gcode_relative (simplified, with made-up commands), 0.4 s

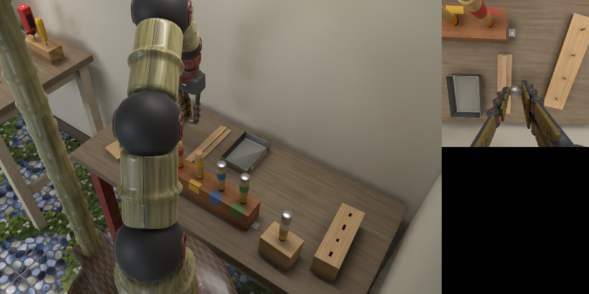R 474 475 958, 0 1 -100, -33 95 1, 25. Camera -124 -368 1871, 46 53 -72, 76 -65 1

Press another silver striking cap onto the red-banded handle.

G91 G1 X-58.7 Y-48.0 Z50.4 A0.0 B-0.2 C-2.2 S0.0
